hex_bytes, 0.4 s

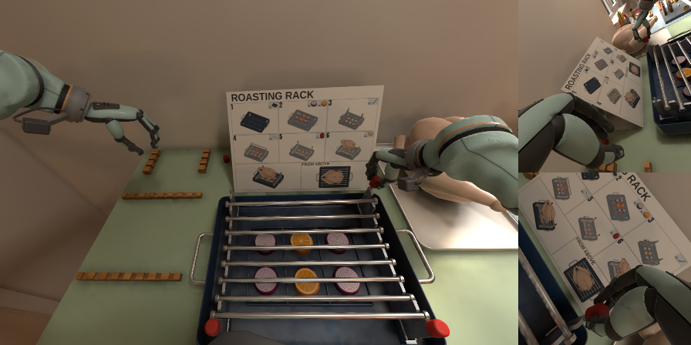R 252 384 302, 0 100 0, -24 0 97, 14, tips 13 25 105, 18 52 105, 4 52 105. L -261 279 335, 17 98 -9, -82 8 -57, 18, tips 13 -24 105, 18 -54 105, 4 -54 106. Base. Head 16 37. Camera 533, -4 75 66, 100 6 0

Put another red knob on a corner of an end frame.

8008098308208067FFFF4800800800800800800800800800800800800800800800C82800800800800800800800800800800800800800800
